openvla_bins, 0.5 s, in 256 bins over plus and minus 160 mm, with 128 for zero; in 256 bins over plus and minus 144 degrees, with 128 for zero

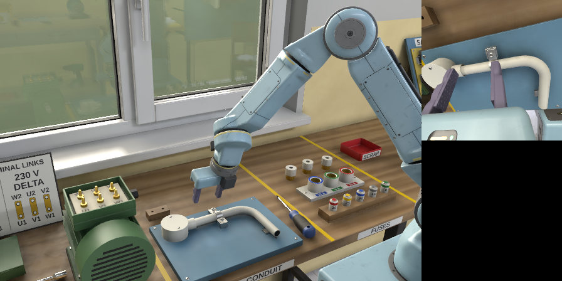R 15 137 1037, -18 77 61, 89 -14 43, 54. Base. Camera 651, 1 -91 -42

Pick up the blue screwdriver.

128 106 118 128 128 128 189 128 128 128
